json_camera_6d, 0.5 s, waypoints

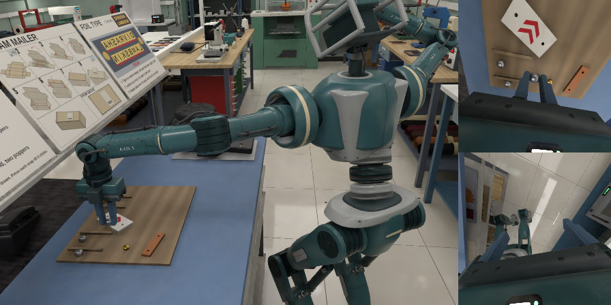R 524 -360 1464, 5 90 43, 90 -23 38, 110. L -322 180 994, 5 91 42, 99 1 -14, 21. Base. Camera 646, -5 -90 -43
{"right": {"position": [0.524, -0.360, 1.464], "rotation": [-0.441, -0.365, 0.820, 0.896, -0.226, 0.382], "gripper": 0.110}, "left": {"position": [-0.322, 0.180, 0.994], "rotation": [0.134, -0.419, 0.898, 0.990, 0.008, -0.144], "gripper": 0.021}, "base": [0.000, 0.000, 0.000]}

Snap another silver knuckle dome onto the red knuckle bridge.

{"right": {"position": [0.524, -0.360, 1.464], "rotation": [-0.441, -0.365, 0.820, 0.896, -0.225, 0.382], "gripper": 0.110}, "left": {"position": [-0.246, 0.088, 1.153], "rotation": [0.134, -0.420, 0.897, 0.989, 0.005, -0.145], "gripper": 0.010}, "base": [0.000, 0.000, 0.000]}
